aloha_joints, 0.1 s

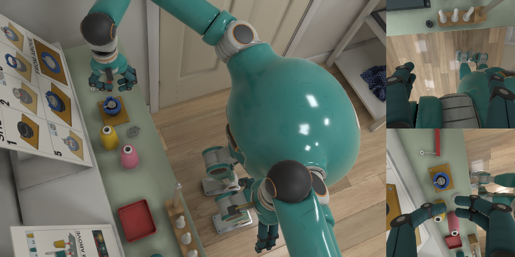R joints 129 74 -67 107 114 -105 -109, 460 -187 168, -6 0 -100, -100 7 6, 12, tips 0 -15 129, 12 14 131, -12 14 131. L joints 151 102 -56 141 -29 108 -5, 220 247 233, 0 0 -100, 0 -100 0, 126, tips 0 75 145, 12 -74 147, -12 -74 147. Torso joints 321. Base. Camera 462 362 989, -20 -41 -89, -96 26 9
[2.635, 1.783, -0.970, 2.454, -0.501, 1.883, -0.084, 1.00, 0.000, 0.075, 0.145, 0.012, -0.074, 0.147, -0.012, -0.074, 0.147, 2.250, 1.298, -1.170, 1.873, 1.997, -1.829, -1.909, 0.10, 0.000, -0.015, 0.129, 0.012, 0.014, 0.131, -0.012, 0.014, 0.131, 0.321, 0.000, 0.000, 0.000]

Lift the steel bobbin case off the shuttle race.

[2.635, 1.783, -0.971, 2.454, -0.501, 1.883, -0.084, 1.00, 0.000, 0.075, 0.145, 0.012, -0.074, 0.147, -0.012, -0.074, 0.147, 2.161, 1.306, -1.159, 1.841, 1.925, -1.809, -2.158, 0.10, 0.000, -0.016, 0.130, 0.012, 0.014, 0.130, -0.012, 0.014, 0.130, 0.321, 0.000, 0.000, 0.000]
